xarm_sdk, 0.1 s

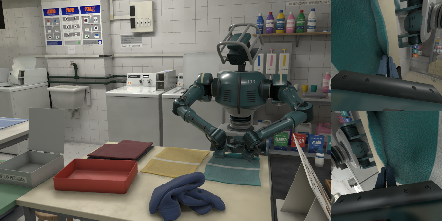R 372 -57 851, -74 0 -67, 67 0 -74, 4. L 366 85 849, -74 -1 -67, -62 39 68, 4. Base. Camera 1801 116 1397, -93 -31 -22, -31 95 -2
right.set_servo_cartesian([372.1, -56.8, 850.9, -132.1, -0.1, 89.8])
right.set_gripper_position(33)
left.set_servo_cartesian([366.4, 84.8, 849.0, 134.5, -17.4, -105.6])
left.set_gripper_position(32)
base.move(0.0, 0.0, 0.0)

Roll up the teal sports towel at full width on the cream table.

right.set_servo_cartesian([378.4, -56.9, 848.6, -130.1, -0.3, 89.8])
right.set_gripper_position(13)
left.set_servo_cartesian([372.6, 85.7, 845.7, 131.9, -16.9, -103.9])
left.set_gripper_position(22)
base.move(-0.2, 0.0, 0.0)
